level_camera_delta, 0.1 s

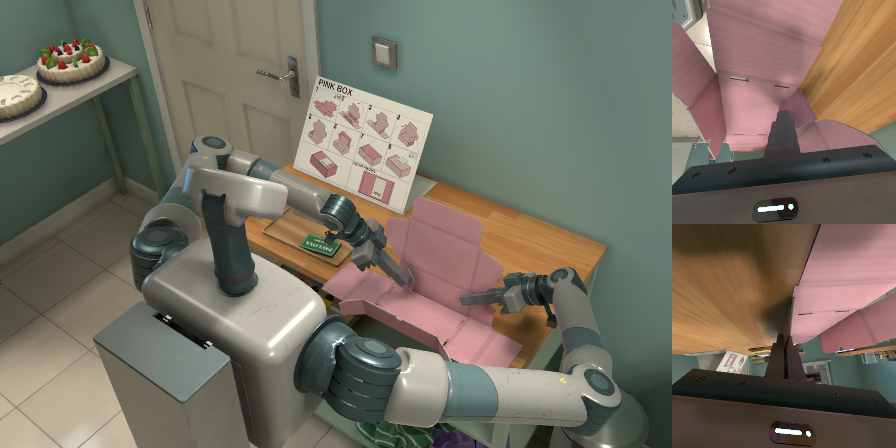R 255 1251 1188, -74 53 41, -59 -23 -77, 3. L 102 1248 1259, 59 80 -8, 20 -5 98, 0. Base. Camera 1301, -3 64 77, 100 5 0

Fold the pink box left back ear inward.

R500503500500500499497 L500502499502502499500 B500500500
